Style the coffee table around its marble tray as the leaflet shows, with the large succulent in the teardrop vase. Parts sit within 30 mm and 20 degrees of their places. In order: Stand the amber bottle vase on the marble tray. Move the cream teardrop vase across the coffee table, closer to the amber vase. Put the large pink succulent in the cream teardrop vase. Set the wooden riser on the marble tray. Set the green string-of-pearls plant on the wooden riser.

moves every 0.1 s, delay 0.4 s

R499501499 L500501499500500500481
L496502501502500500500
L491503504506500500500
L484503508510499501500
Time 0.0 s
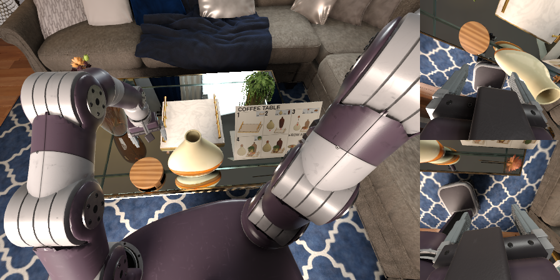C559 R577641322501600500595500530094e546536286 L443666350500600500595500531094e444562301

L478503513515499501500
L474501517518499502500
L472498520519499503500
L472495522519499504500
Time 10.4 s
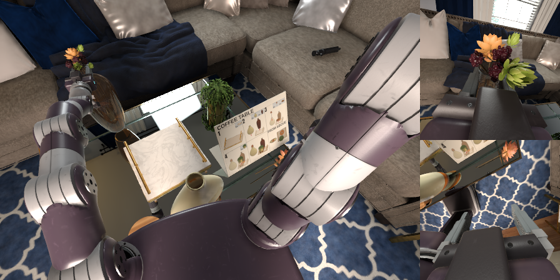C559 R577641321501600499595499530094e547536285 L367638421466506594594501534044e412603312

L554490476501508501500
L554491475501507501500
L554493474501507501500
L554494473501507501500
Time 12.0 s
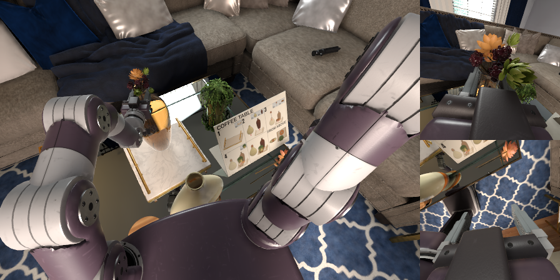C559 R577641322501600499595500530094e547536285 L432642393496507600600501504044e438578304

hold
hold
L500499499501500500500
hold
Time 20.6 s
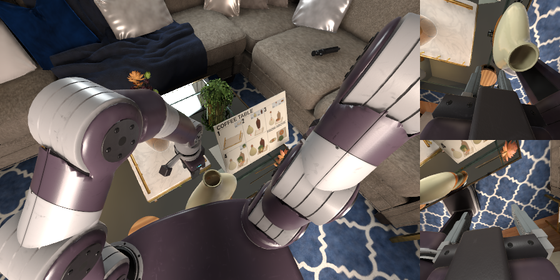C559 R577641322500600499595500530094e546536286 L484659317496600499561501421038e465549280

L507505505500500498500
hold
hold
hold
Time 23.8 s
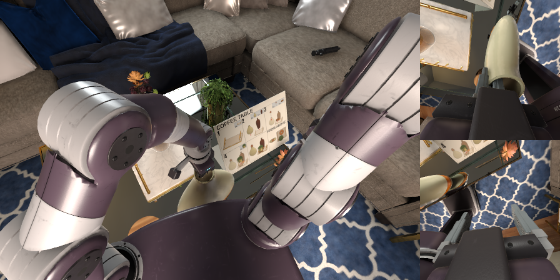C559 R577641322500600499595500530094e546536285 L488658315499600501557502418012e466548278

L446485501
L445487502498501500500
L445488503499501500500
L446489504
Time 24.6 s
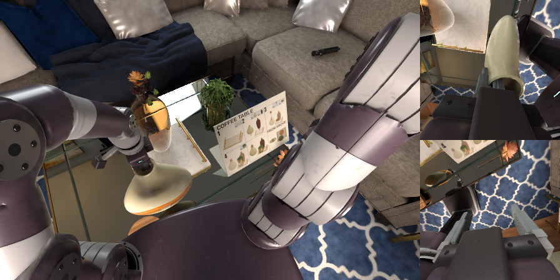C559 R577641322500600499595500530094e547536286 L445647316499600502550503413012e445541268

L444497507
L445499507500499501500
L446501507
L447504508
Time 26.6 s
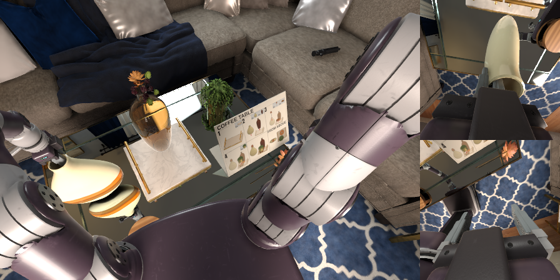C559 R577641322501600499595499530094e547536285 L366667329497600506551507414012e404566288

L502505498
L503502498
L503500498
hold
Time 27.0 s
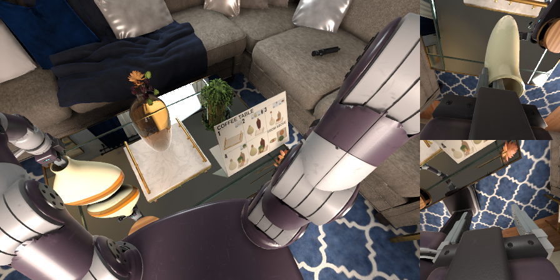C559 R577641322501600499595499530094e547536285 L365672329497600505551506414012e402569289

hold
hold
L501494499500500500500
hold
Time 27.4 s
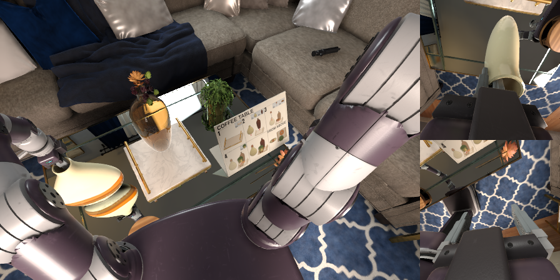C559 R577641322501600500595500530094e547536286 L365674329496600505550506414012e401570290

hold
hold
hold
hold
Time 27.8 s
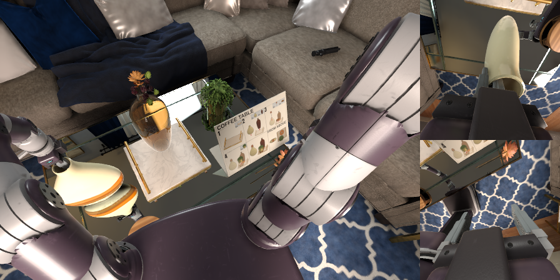C559 R577641322501600499595500530094e547536286 L365674329496600505550506414012e402570290

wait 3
L501500499500500500526
L502503499499500500500
L504507497497500498500
L503507498
hold
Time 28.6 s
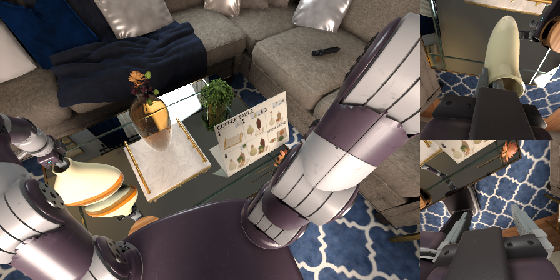C559 R577641322501600499595499530094e547536285 L365674329496600505550506414012e402570290

L501502498
hold
hold
hold
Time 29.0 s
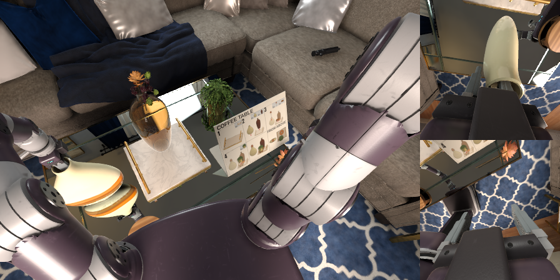C559 R577641322501600499595500530094e547536286 L365675329497600503550504414038e401572291

hold
R503508503500503500500 L500491500
R507517508500508501500 L500482500
R511527514499513502500 L501473500
R514533519499517502500 L501470498
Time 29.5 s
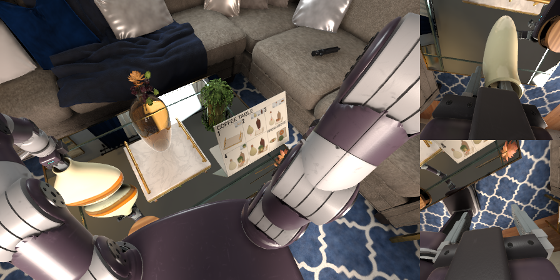C559 R577641322501600499595500530094e547536286 L365675329497600503550504414038e401572291

R515537522499519502500 L495464494501499500500
R516540523499519502500 L488463488
R516540523500519502500 L478477474501500499500
R516539522500520502500 L470493461501500499500
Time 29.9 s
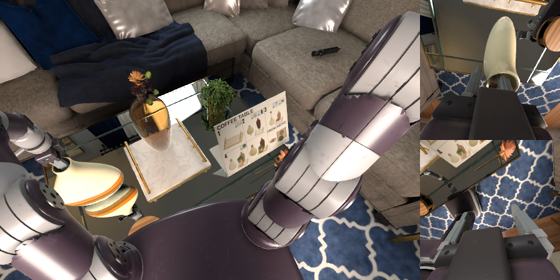C559 R579645325500600499597501523094e552539293 L365670329497600503550504414038e402568290

R516539523500520502500 L467504452500500499500
R516539524500520502500 L469506450498500499500
R515540524500520502500 L473505449496501499500
R515539523500520502500 L478504451496501499500
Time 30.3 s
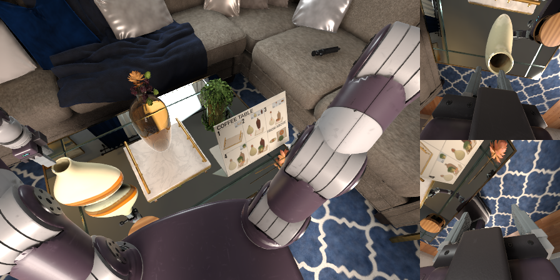C559 R585661334495600497600504497094e565550308 L362656326497600505551506414038e403560282

R516539523500519502500 L486502459496501499500
R517540524500519502500 L493500470
R517539525499520502500 L498499485498500500500
R516539524499520502500 L499500494
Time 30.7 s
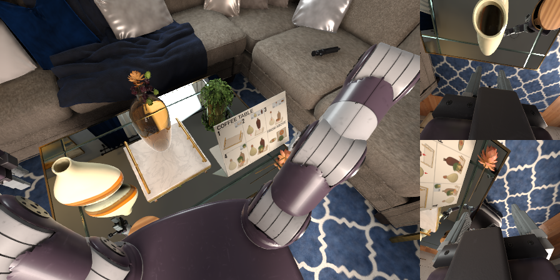C559 R592679345490600498593508465094e575565319 L348656304499600503551503414038e396561273

R516539524500519502500
R516540524500519502500
R516538524500520502500
R514535522500519501500
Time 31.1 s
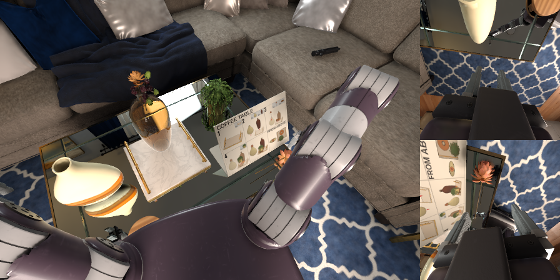C559 R598695355486599499579510440094e582583327 L344656291500600500550500413038e394560268

R512527517500514501500
R509519512501510500500
R505510507
hold
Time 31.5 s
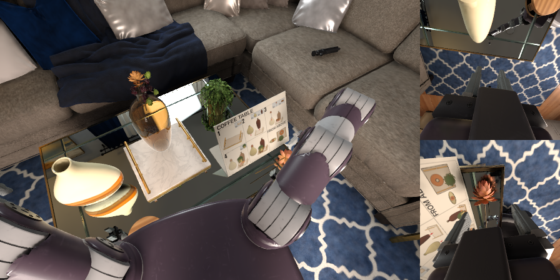C559 R605711365483598501559511420094e587603331 L344656291500600499550499413038e394560268

hold
R501501500500500500500
R501501500
hold
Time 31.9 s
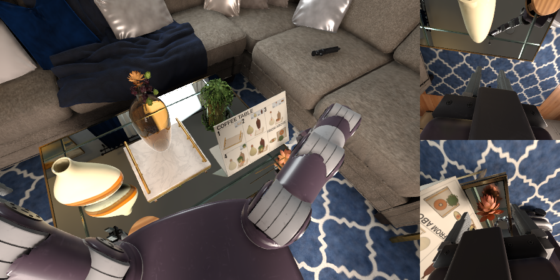C559 R608720370482598504546512412094e587615332 L344656291500600499550499413038e393560268

R500501500
R497509501
R494518501500499500500
R492525502500498500500
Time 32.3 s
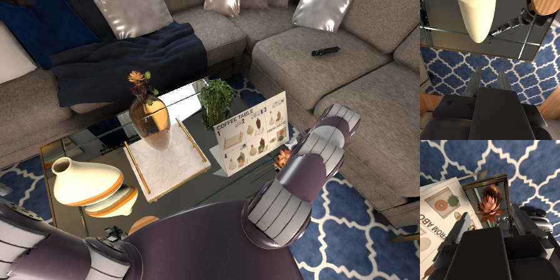C559 R608720370482598504546512412094e587616332 L344656291500600499550499413038e394560268

R491529503501498500500
R490530503501498500500
R490528502500498500500
R491522500
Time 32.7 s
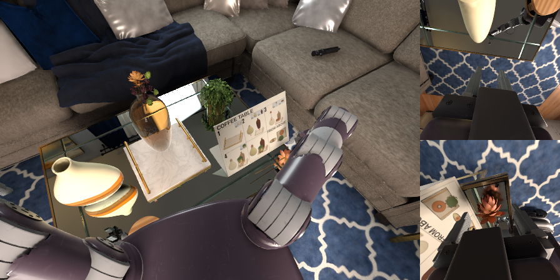C559 R607723371482598504546512412094e587619332 L344656291500600499550499413038e394560268

R491516498501499500500
R491511497
R493508497
R496505498
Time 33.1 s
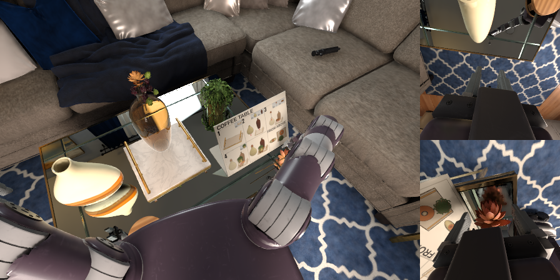C559 R603735372482598503549512414094e584631333 L344656291500600499550499413038e394560268

R499502499
hold
R501501500500500500497
hold
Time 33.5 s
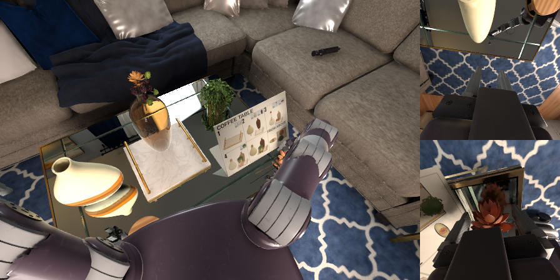C559 R599740371482598503550512414094e582633333 L344656291500600499550499413038e394560268

R500501500
R500501500500500500497
hold
hold
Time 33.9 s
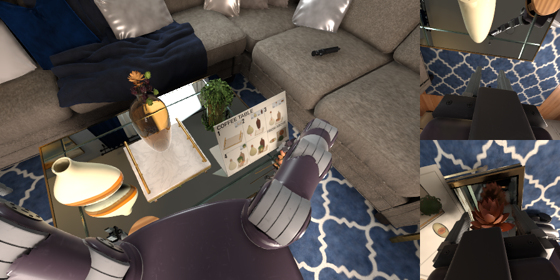C559 R599740370482598504550512414094e582633333 L344656291500600499550499413038e394560268

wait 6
R501496500
R501489500
R501479500
R499472501500499499500
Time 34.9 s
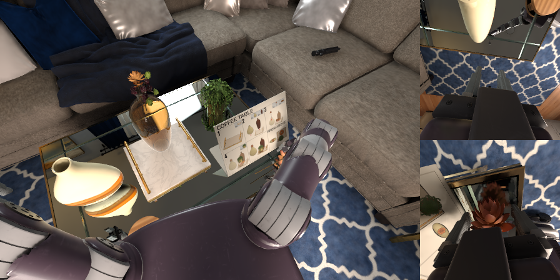C559 R599740370482598503550512414092e582633333 L344656291500600499550499413038e394560268

R492467504500496497500
R484465507499492494500
R476463507500488491500
R471461506501486490500
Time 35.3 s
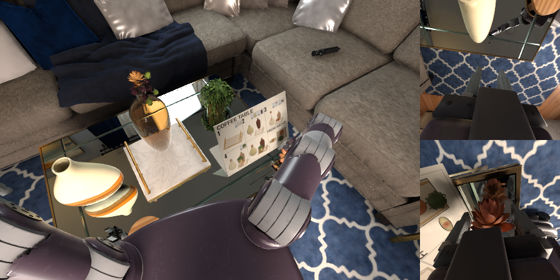C559 R599734370482598504550512414092e583628334 L344656291500600499550499413038e394560268

R466460502502485490500
R463461498502485492500
R461462494503485494500
R459463493504485495500
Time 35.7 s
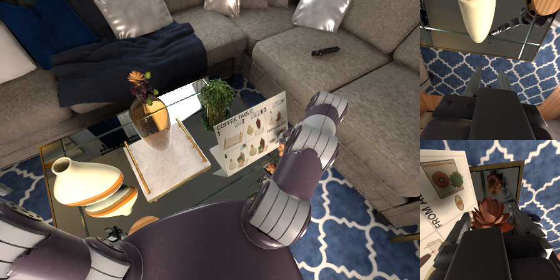C559 R593721373490599502559508420092e578609338 L344656291500600499550499413038e394560268

R458464493506484496500
R457465494507484497500
R457465494508483497500
R456466494509483498500
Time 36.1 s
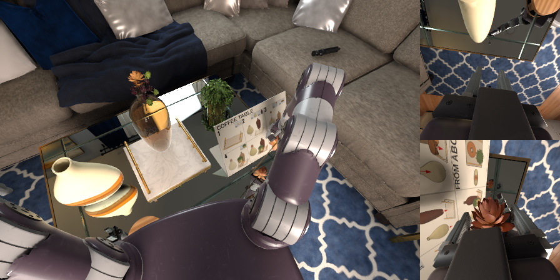C559 R578704372502600506576503435092e565588339 L344656291500600499550499413038e394560268

R455467494509483498500e469461480 Le502498499
R454468495509483498500e469464478
R453469496510483498500e470467475 Le502498499
R452471497510483499500 L501501500
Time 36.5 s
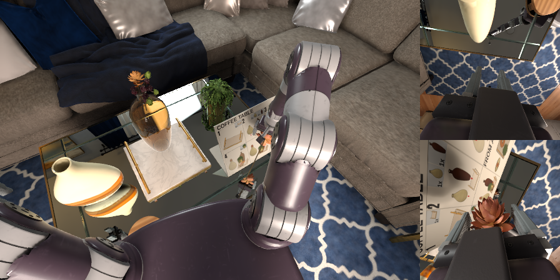C559 R559687369505598519590504457092e551571334 L344656291500600499550499413038e394560268

R453472498511483500500
R453473500511483500500
R453473501512484501500
R454473501512484501500
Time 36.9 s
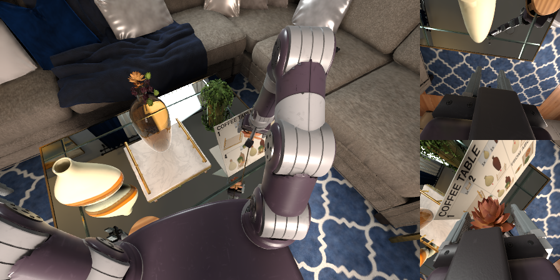C559 R540674367502594534598505480092e539558326 L344657291500600499550499413038e394561268

R453474501512484502500
R452474501512484503500
R450474499512483503500
R448473496511483504500
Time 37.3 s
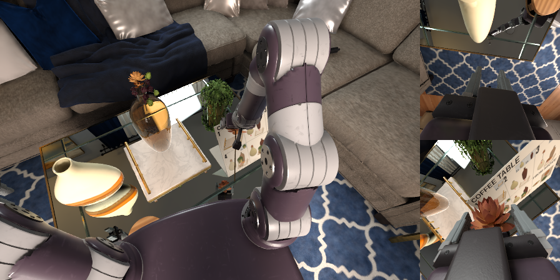C559 R521662367493588548600505504092e530551316 L344657291500600499550499413038e394561268

R446474492510483505500
R445475489509482506500
R445476487508482507500
R444476485508483508500
